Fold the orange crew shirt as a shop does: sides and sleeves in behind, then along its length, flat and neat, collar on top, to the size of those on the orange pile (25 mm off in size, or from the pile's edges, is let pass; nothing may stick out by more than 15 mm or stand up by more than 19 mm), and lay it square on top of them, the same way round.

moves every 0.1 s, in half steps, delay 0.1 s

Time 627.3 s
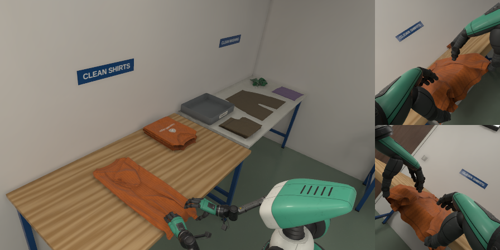C531 R541788496432571518431430518084t515497624i521596625m504596625r487596622l472597606e669755515 L519786476475583551537556426083t515502624i521405626m504404625r487404622l472403606e525752348

R503500503501502504500 L506502491509498506500
R503502503501502502500 L506502491511498505500
R503502503501504502500 L504502491511498505500
R503502503 L506504491513498507500e511514488
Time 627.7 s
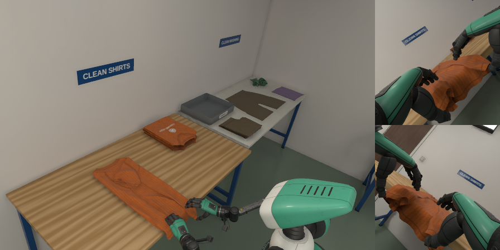C531 R542788497431569520433428519084t515497624i521596625m504596625r487596622l472597606e670756514 L520786475471578556535563431083t515502624i521405626m504404625r487404622l472403606e528755345

R501502502501502504500 L506502493513496507500
R501502502501502504500 L506504493513496507500
R501504502501502504500 L506502493514498508500
R501502502501502502500 L504502493
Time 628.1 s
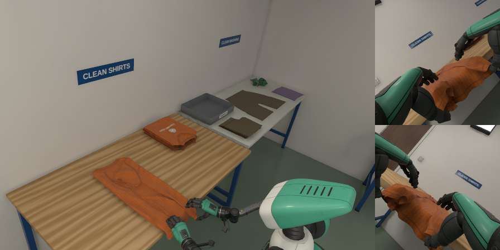C531 R543788498429568521435426520084t515497624i521596625m504596625r487596622l472597606e670757514 L521786473466571562534571438083t515502624i521405626m504404625r487404622l472403606e530759343

L503502497506500502500
L500498500502500501500
hold
hold
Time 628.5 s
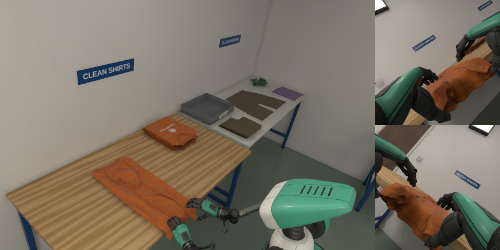C531 R543789498429567522436426520084t515497624i521596625m504596625r487596622l472597606e671758513 L522787472465567565532574442083t515502624i521405626m504404625r487404622l472403606e532761342

R504508501501502504500t500497500i500503500m500502500r500503500l500503499 L502510499503498503500t500503500i500496500m500497500r500496500l500497499
R510516503504504509500t500492499i500505500m500508500r500509500l500507497 L505518497507496504500t500509499i500491499m500491500r500491500l500493496
R512522503503504511500t500491499i500506500m500510500r500509500l500507496 L505522497511496505500t500509499i500491499m500491500r500490500l500493496
R509518504503502511500r500506500 L505518497511498507500
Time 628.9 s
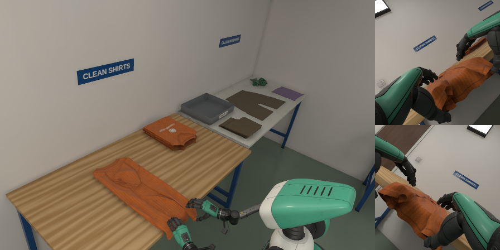C531 R543790498427565524439424520091t515494624i521599625m504599625r487600622l472600605e671759512 L522788472463565566532576443091t515506624i521400625m504400625r487399622l473402605e534762342

R507516504503502511500i500504499r500503500 L503518497511498507500
R506514502505504512500 L502516499511498507500
R504514501505504512500 L500514500511498507500
R501514502505502514500 L498512499513498507500
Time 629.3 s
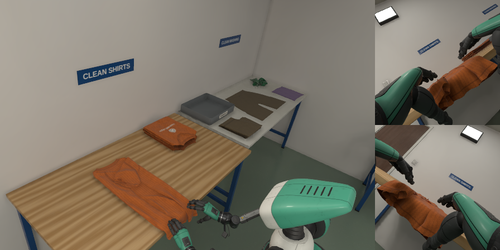C531 R545793499423558527445418519096t515488623i521605624m504607625r487607622l473602604e673762510 L522792472459558570529582450096t515512623i521396625m504394625r487393622l473399604e537767342

R496516507505502514500e489512493 L496514501513498507500
R494516509505502514500 L491516504513498507500
R491512512505502514500 L485516509511498507500
R488512513503502511500 L485512511511498505500
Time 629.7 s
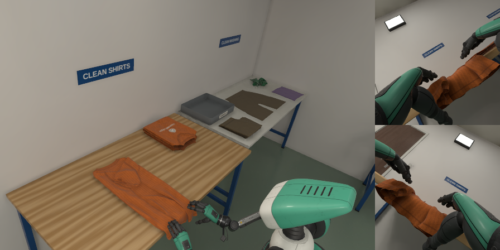C531 R544796500418549530454413517096t515488623i521606624m504607625r487607622l473602604e671765508 L521794472455549574525587458096t515512623i521396625m504394625r487393622l473399604e540770343

R484508514502502507500 L482506512507498504500
R481504516 L482504514
R478500519 L477500519
R476498521 L474500520500498500500
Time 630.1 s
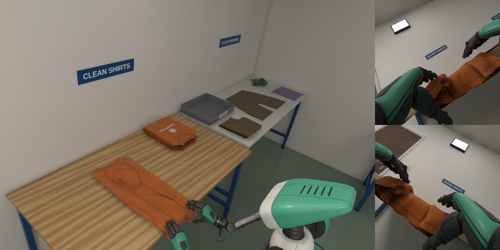C531 R541798503416544531459410516096t515488623i521606624m504607625r487607622l473602604e667767507 L518796475453544576523590463096t515512623i521396625m504394625r487393622l473399604e540772347

R473498524502502501500 L472498522
R473498524 L474500522500498500500
R474498520500502500500 L474498522
R478498519 L477498519
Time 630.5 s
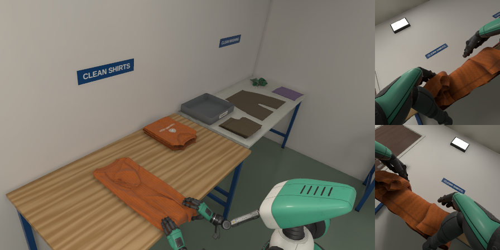C531 R536798508416544532459410515096t515488623i521606624m504607625r487607622l473602604e663768506 L513796479452544576523590463096t515512623i521396625m504394625r487393622l473399604e540773351

R486500513 L484498512
R492498508 L492498508
R495494505 L495496503
R498490501 L498490501
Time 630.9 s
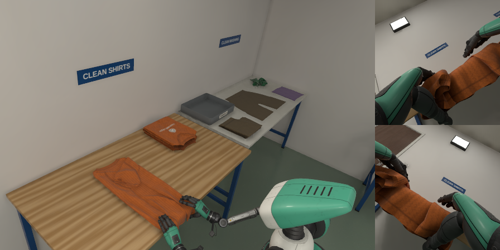C531 R532798511416544533459410516096t515488623i521606624m504607625r487607622l473602604e660769506 L509796482452544576523590463096t515512623i521396625m504394625r487393622l473399604e539773354

R500486500 L500486500
R500484500 L500484500
R500488500 L500488500
R500494500
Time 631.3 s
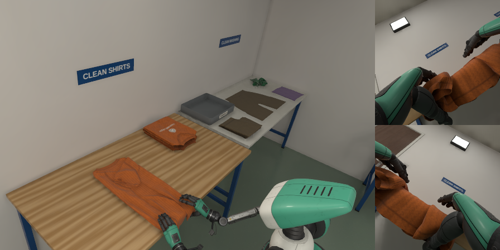C531 R532795511416544533459410516096t515488623i521606624m504607625r487607622l473602604e661768507 L509793483452544576523590463096t515512623i521396625m504394625r487393622l473399604e539772354

hold
hold
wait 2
R508498494t500510501i500495501m500495500r500495500l499495503 L506498493t500496501i500505501m500505500r500506500l499505503
R513496489t500515501i500490501m500489500r500489500l499490505 L511496488t500490501i500511501m500511500r500511500l500510505e496494491
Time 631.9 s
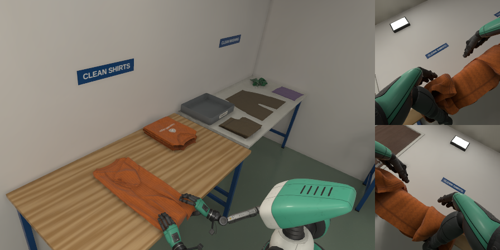C531 R532795511416544533459410516096t515488623i521605624m504606625r487607622l473601604e661768507 L509793483452544576523590463096t515512623i521396625m504394625r487393622l473399604e538772354

R518496486t500515501i500486501m500488500r500488500l500489505 L514496487t500488501i500510500m500512500r500511500l500511504
R518494486t500513500i500488500m500488500r500488500l500489503 L513494489t500487500i500507499m500512500r500511500l500511502
R518496488t500512500i500489500m500488500r500488500l500492501 L513496489t500488500i500507499m500512500r500511500
R513494489t500506500i500489500m500488500r500488500l500496500 L513494489t500488500i500511500m500512500r500511500l500505500
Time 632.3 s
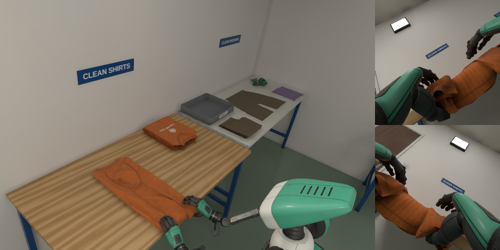C531 R535794508416544533459410516069t515507624i521589625m504591625r487592622l472586610e664768507 L511792480452544576524590463073t515497624i521409626m504409625r487408622l473414609e538771351

R513494489t500505500i500495500m500495500r500495500l500498499 L513494489t500495500m500505500r500505500
R513492489i500496500m500495500r500495500 L513494489t500496500i500504500m500504500r500505500
R513494491t500507500i500497500m500499500r500494500l500496500 L511492488t500497500r500507500l500504500
R510492492t500501500i500499500m500498500r500498500l500500501e507492506 L511492490t500487499i500505499m500504499r500507500
